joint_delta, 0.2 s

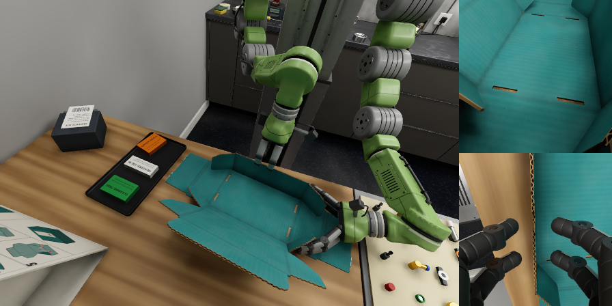R joints -26 -24 83 58 55 -146 91, 451 -35 979, 10 -2 -99, 98 -14 10, 30, tips 18 -23 147, 18 23 146, -18 23 146, -18 -23 146. L joints 15 19 15 54 111 -126 38, 555 91 908, 3 -92 -38, -100 -4 1, 126, tips 18 90 135, 18 -88 138, -18 -80 142, -18 83 140. Torso joints 746. Base. Camera 879 -53 1427, -67 -15 -73, -30 95 9

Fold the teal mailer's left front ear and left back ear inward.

R503504469516481527478491t500505500i500495500m500495500r500503500 L500501500499500500500500t500498501i500502501m500500500r500500500 B500500500
